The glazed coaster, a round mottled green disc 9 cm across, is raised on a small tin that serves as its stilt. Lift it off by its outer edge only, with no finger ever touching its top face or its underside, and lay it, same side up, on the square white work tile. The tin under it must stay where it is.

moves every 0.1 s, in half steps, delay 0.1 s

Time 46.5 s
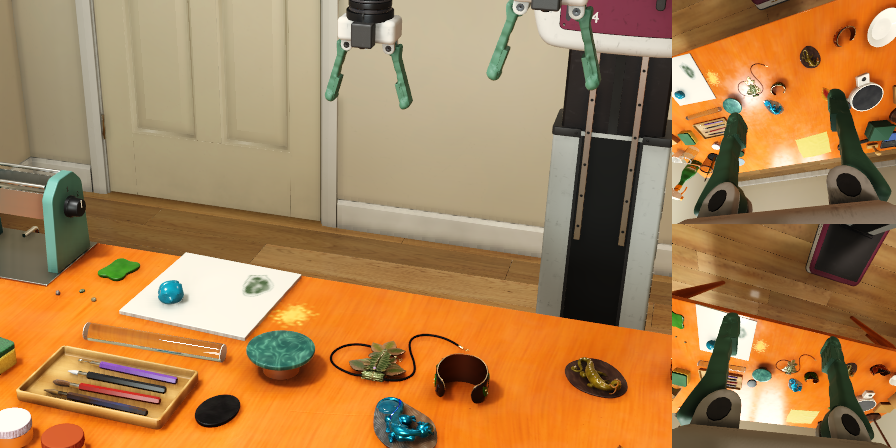C525 R513631638500600500595500469100e490576693 L562597558500600500595500470100e611557591

hold
R495500491498502501500
R488500476494504502500
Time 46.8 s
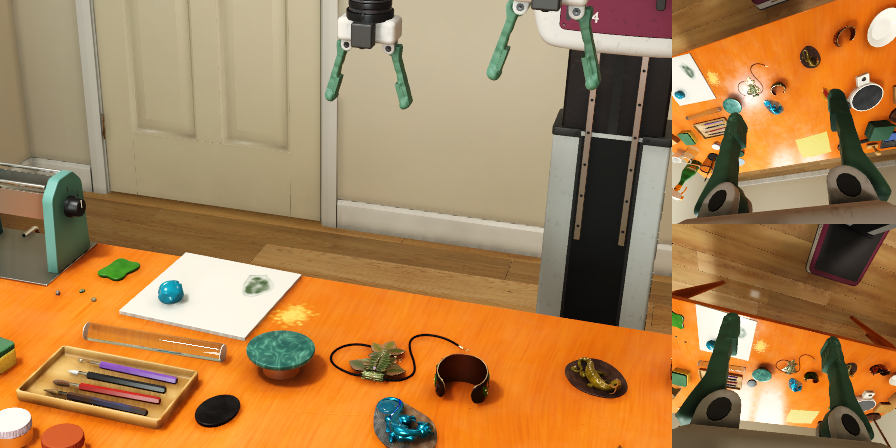C525 R513631638500600500595500469100e490576693 L562597558500600500595500470100e611557591

R478500459488506502500 L500500500
R469500445485510505500
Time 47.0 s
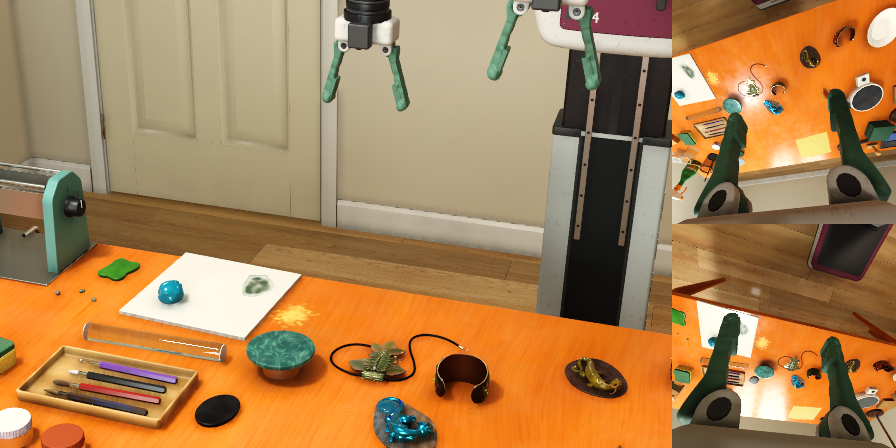C525 R511631634499600497595500467100e490580691 L562597559500600500595500470100e611557591

R460500432484512506500
R452500422480514507500
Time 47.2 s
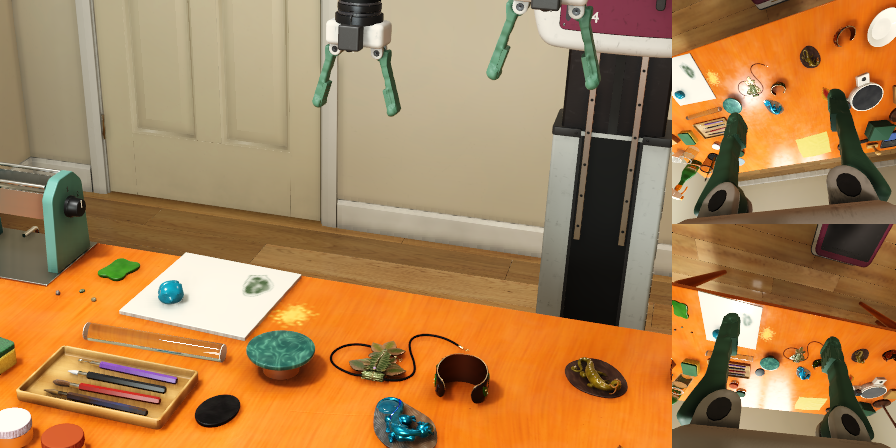C525 R507631628497600491593499464100e489586689 L562597559500600500595500470100e611557591

R448500418480516507500
R447500416480516507500
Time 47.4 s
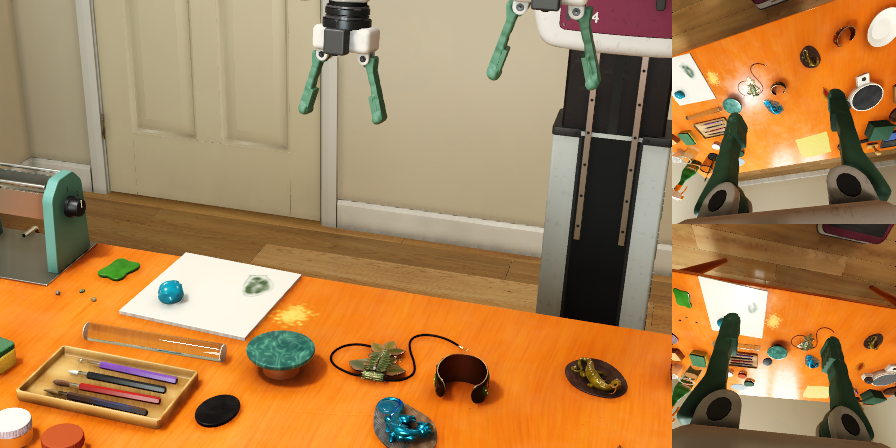C525 R502631619495599484591498459100e489592684 L562597558500600500595500470100e611557591

R447500416481516508500
R447500416482518507500
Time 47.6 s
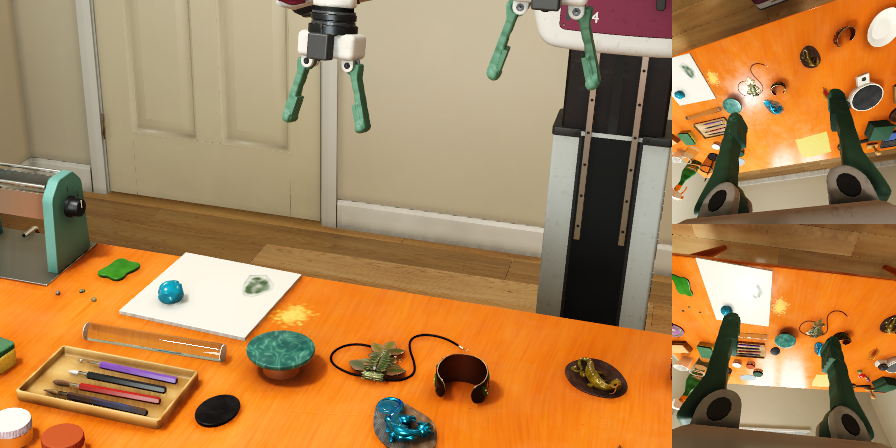C525 R496631610492597478588497453100e490597678 L562597558500600500595500470100e611557591

R447500416484518506500
R450502417487518506500
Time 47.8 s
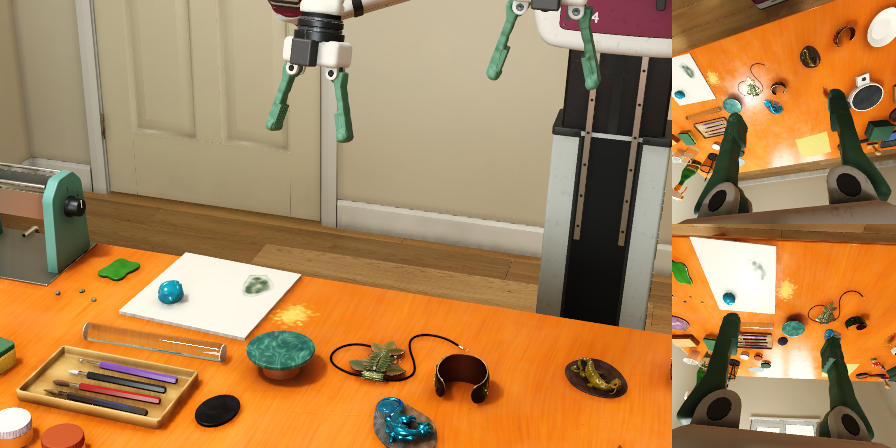C525 R490632601489596473585495447100e491601672 L562597558500600500595500470100e611557591

R456504414487518506500
R459504412490518506500
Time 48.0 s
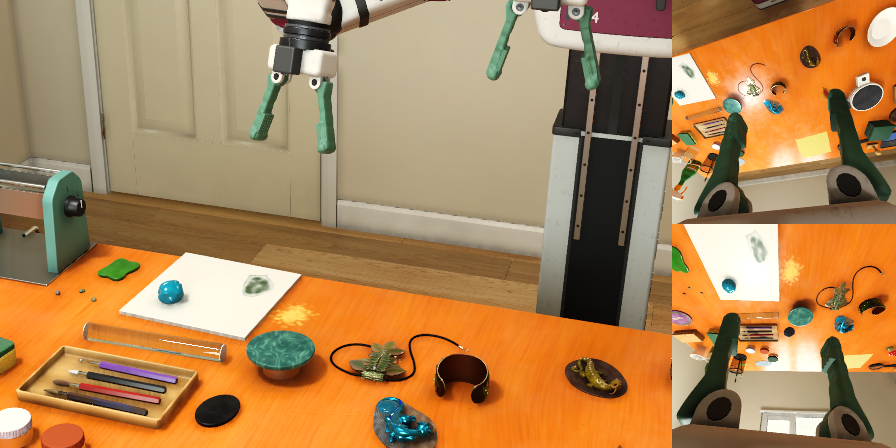C525 R484632591486594470581494442100e493604664 L562597558500600500595500470100e611557591

R467508409492516506500
R476512407494514505500
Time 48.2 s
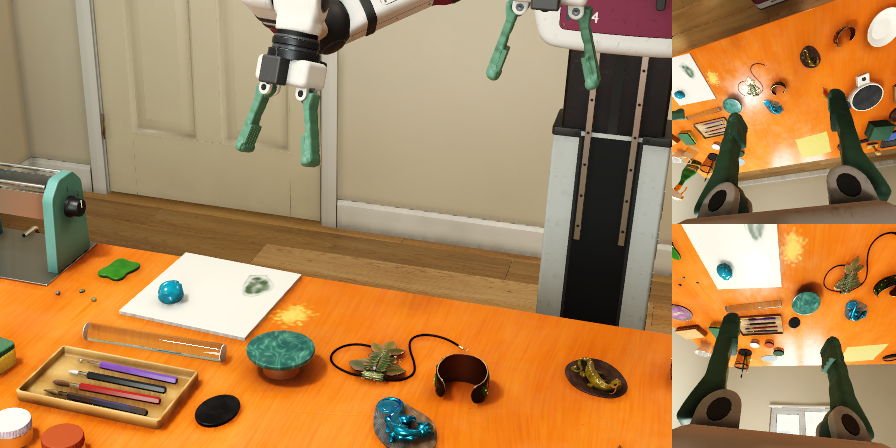C525 R480633582482593468577493437100e495606655 L562597558500600500595500470100e611557591

R487518408498512504500
R497526410500510506500
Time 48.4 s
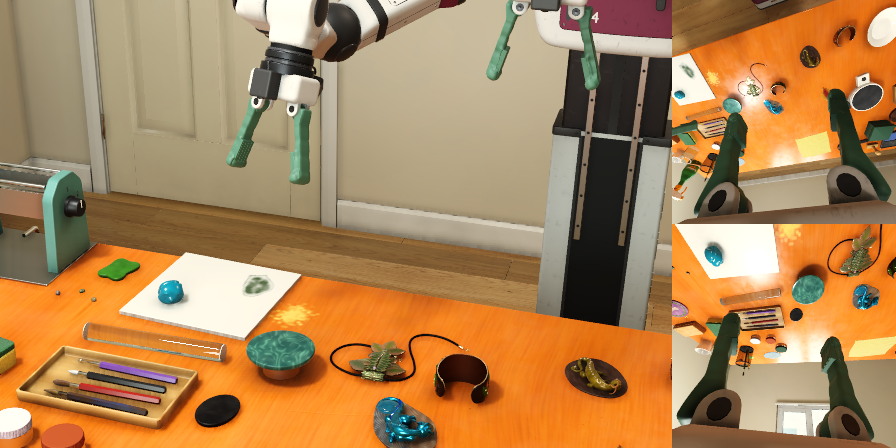C525 R478635571480593468574493433100e499606646 L562597558500600500595500470100e611557591

R507534418501506507500
R511542430502502506500
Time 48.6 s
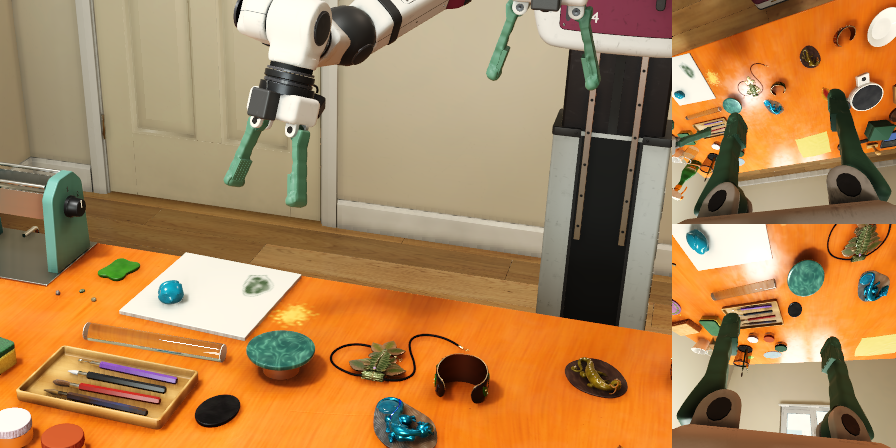C525 R478638562478593470572495431100e504605636 L562597558500600500595500470100e611557591

R511542446502502506500
R512536461501500504500
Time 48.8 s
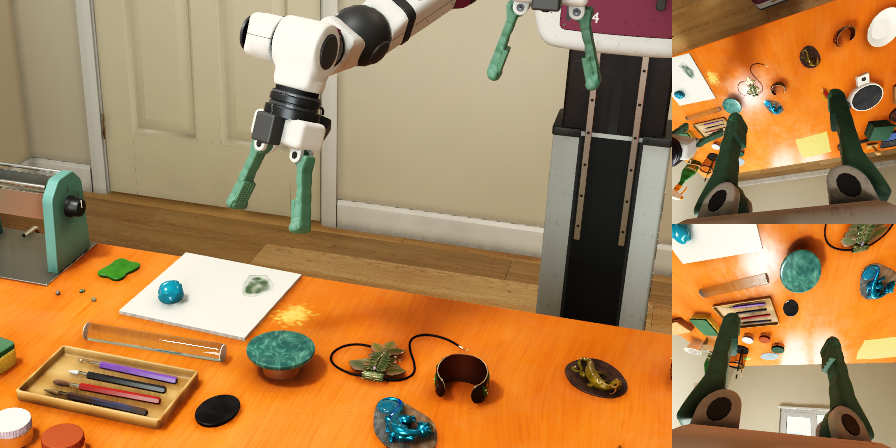C525 R480643554477593472572497431100e509602628 L562597558500600500595500470100e611557591

R508526472501500504500
R507516481
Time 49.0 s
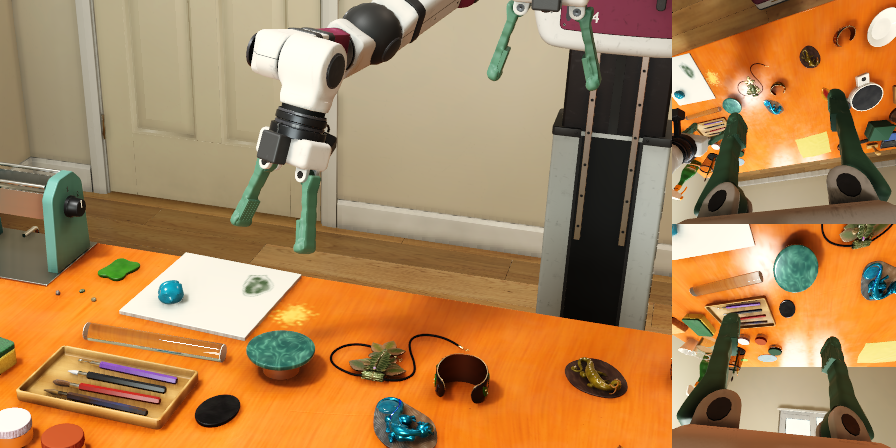C525 R481647551476593473572499431100e513600624 L562597558500600500595500470100e611557591

R505508488
R500502497498498501500
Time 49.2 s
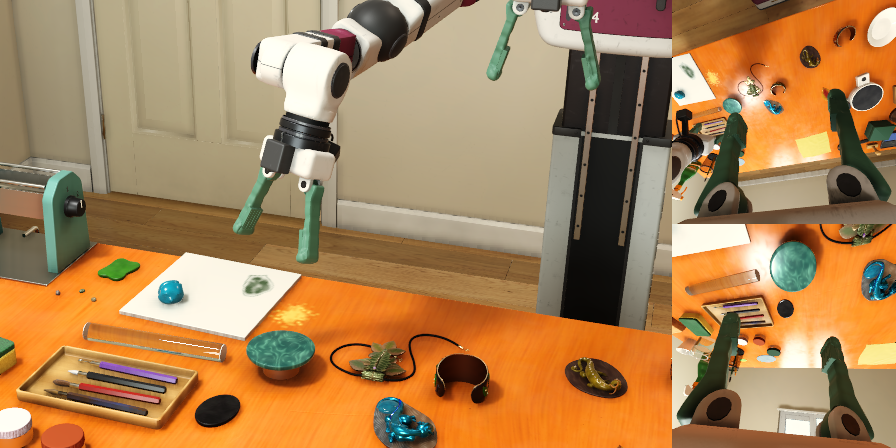C525 R482649549475593473572500431100e515599621 L562597558500600500595500470100e611557591

R500500500
R498500501500500500500
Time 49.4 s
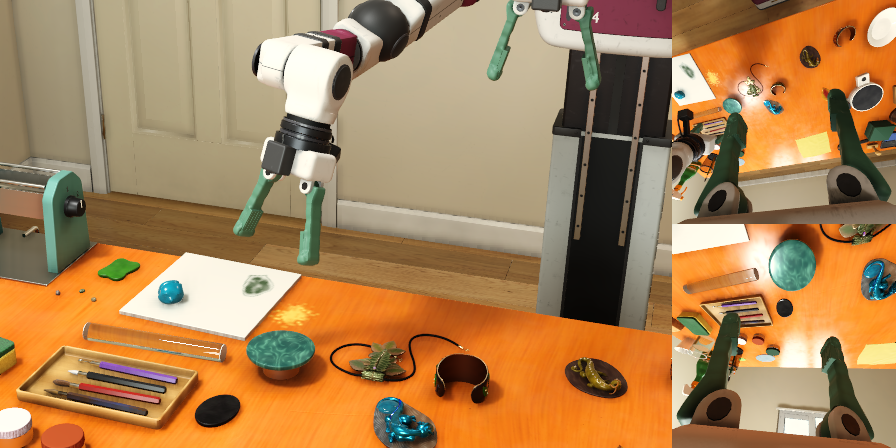C525 R482649549474593473573500431100e515599621 L562597558500600500595500470100e611557591

hold
hold
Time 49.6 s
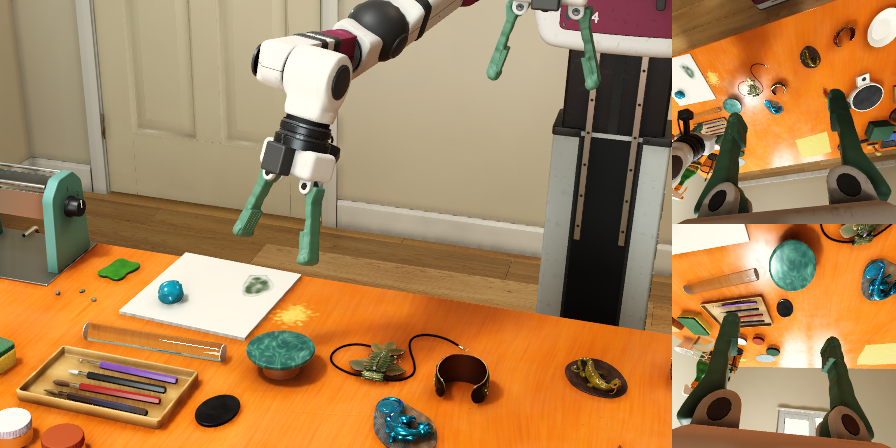C525 R482649549474593473572500431100e515599621 L562597559500600500595500470100e611557591

R500504500 L502504499
R500516500e500516500 L500514500e500516500
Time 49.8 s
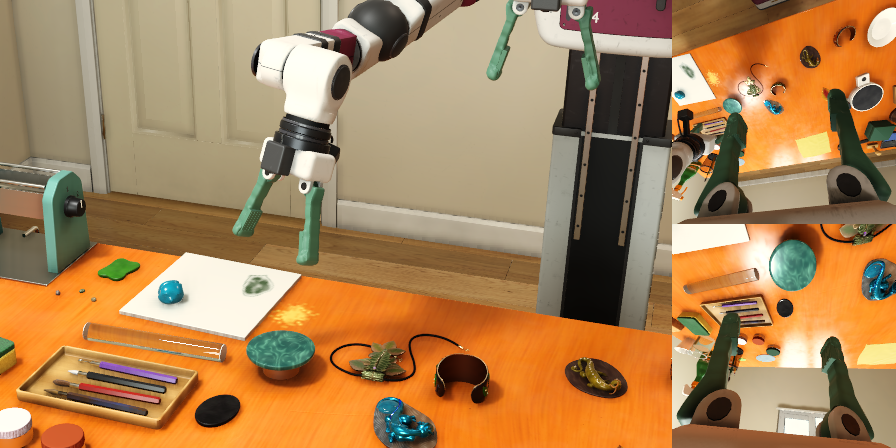C525 R482649549474593473572500431100e515599621 L562597558500600500595500470100e611557591

R500530500e500532500 L500530500e498528501
R500542500e500542500 L500542500e500548497
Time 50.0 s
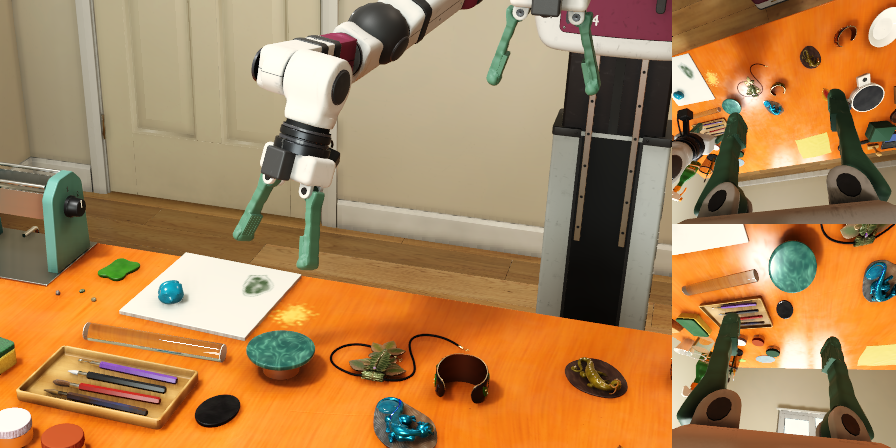C525 R482651549474593473572500431100e515600621 L562600558500600500595500470100e611559590

R499550498e502544499 L500552500e502568490
R500550500e502544499 L500550500e502562493
